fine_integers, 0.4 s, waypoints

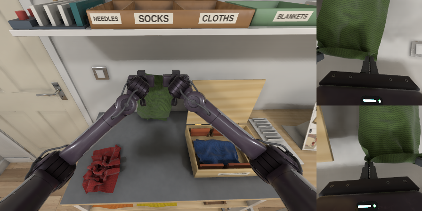R 738 -76 1204, 95 1 -32, 0 100 0, 2. L 736 73 1203, 95 0 -33, 0 100 0, 2. Base. Head 0 42. Camera 141 0 1547, 74 0 -67, 0 -100 0
73765,-7619,120374,-11,19013,74,209,73578,7270,120326,-4,19023,14,215,0,0,0,-9,7338

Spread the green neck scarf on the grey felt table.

70034,-7626,117076,-53,19727,11,0,69971,7262,117143,0,19744,12,0,1,2,-2,-1,7343
